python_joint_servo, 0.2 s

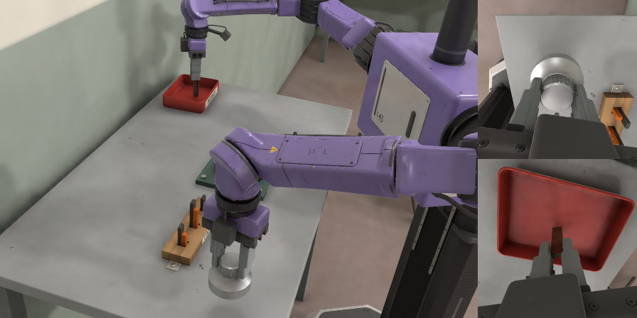R joints 126 78 47 76 -49 -102 28, 476 -586 86, 0 1 -100, -3 -100 -1, 15. L joints 129 46 46 99 -40 -86 114, 521 255 115, 0 -1 -100, 77 -64 0, 40. Torso joints 727. Base. Camera 674 861 722, -20 -82 -54, -98 19 7
right.servo_j([2.205, 1.366, 0.813, 1.323, -0.862, -1.778, 0.489])
right.gripper.move(0.015)
left.servo_j([2.243, 0.802, 0.795, 1.729, -0.704, -1.508, 1.997])
left.gripper.move(0.040)
torso.move(0.727)
base.move(0.000, 0.000, 0.000)

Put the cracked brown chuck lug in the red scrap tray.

right.servo_j([2.185, 1.365, 0.803, 1.324, -0.875, -1.738, 0.470])
right.gripper.move(0.000)
left.servo_j([2.244, 0.803, 0.795, 1.729, -0.704, -1.509, 1.997])
left.gripper.move(0.030)
